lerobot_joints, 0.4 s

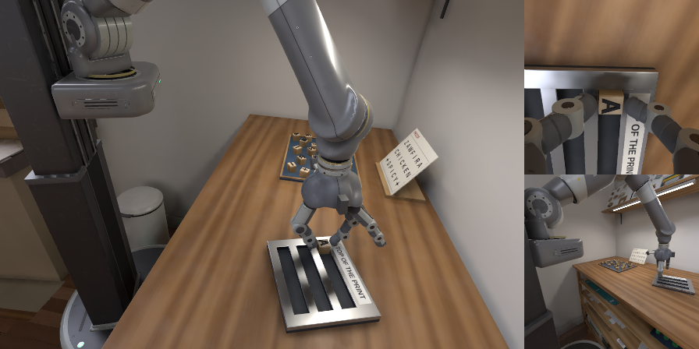R joints 37 52 -6 92 2 40 -58, 524 -397 47, 7 -1 -100, 100 -5 7, 27, tips 0 -27 176, 30 112 167, 0 23 178, -30 112 167. Torso joints 868. Base. Camera 282 -809 484, 19 83 -53, 98 -20 5
{"j1.pos": 37.3, "j2.pos": 51.6, "j3.pos": -5.9, "j4.pos": 91.6, "j5.pos": 2.1, "j6.pos": 39.7, "j7.pos": -58.0, "grip.pos": 18, "thumb_x.pos": 0.0, "thumb_y.pos": -27.2, "thumb_z.pos": 175.9, "index_x.pos": 30.3, "index_y.pos": 111.6, "index_z.pos": 167.0, "middle_x.pos": 0.0, "middle_y.pos": 23.0, "middle_z.pos": 178.3, "ring_x.pos": -30.3, "ring_y.pos": 111.5, "ring_z.pos": 167.0, "t1.pos": 867.7, "forward.pos": 0.0, "left.pos": 0.0, "turn_left.pos": 0.0}

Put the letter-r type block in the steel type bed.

{"j1.pos": 36.8, "j2.pos": 48.5, "j3.pos": -6.4, "j4.pos": 92.4, "j5.pos": 1.0, "j6.pos": 42.5, "j7.pos": -58.3, "grip.pos": 19, "thumb_x.pos": 0.0, "thumb_y.pos": -27.7, "thumb_z.pos": 175.9, "index_x.pos": 30.3, "index_y.pos": 124.3, "index_z.pos": 157.7, "middle_x.pos": 0.0, "middle_y.pos": 24.6, "middle_z.pos": 178.4, "ring_x.pos": -30.3, "ring_y.pos": 124.3, "ring_z.pos": 157.8, "t1.pos": 867.7, "forward.pos": 0.1, "left.pos": 0.0, "turn_left.pos": 0.0}
